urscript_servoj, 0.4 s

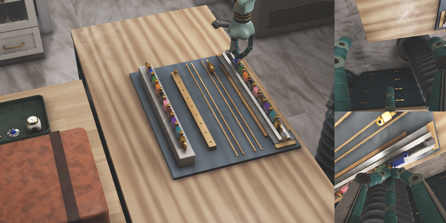R joints 90 92 -93 126 -125 106 -7, 307 -455 984, 0 0 -100, -99 -13 0, 0, tips 0 -7 147, 6 4 147, -6 4 147. L joints 111 30 -92 87 -115 124 -75, 521 152 1174, 0 0 -100, 0 -100 0, 142, tips 0 82 147, 71 -41 147, -71 -41 147. Torso joints 410. Base. Camera 1487 592 2136, -46 -57 -67, -77 64 -2
servoj([1.5767, 1.6139, -1.6221, 2.2025, -2.1900, 1.8531, -0.1248]) # right
rq_move(255) # right
set_thumb([0.000, -0.007, 0.147]) # right
set_index([0.006, 0.004, 0.147]) # right
set_middle([-0.006, 0.004, 0.147]) # right
servoj([1.9454, 0.5166, -1.5992, 1.5149, -2.0089, 2.1670, -1.3057]) # left
rq_move(0) # left
set_thumb([0.000, 0.082, 0.147]) # left
set_index([0.071, -0.041, 0.147]) # left
set_middle([-0.071, -0.041, 0.147]) # left
set_torso([0.410])
set_base([0.000, 0.000, 0.0000])

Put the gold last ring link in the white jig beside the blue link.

servoj([1.5349, 1.5473, -1.6277, 1.9543, -2.1613, 1.7844, 0.0115]) # right
rq_move(200) # right
set_thumb([0.000, -0.023, 0.146]) # right
set_index([0.020, 0.012, 0.147]) # right
set_middle([-0.020, 0.012, 0.147]) # right
servoj([1.9462, 0.5185, -1.5980, 1.5190, -2.0087, 2.1673, -1.3035]) # left
set_base([0.000, 0.000, -0.0003])
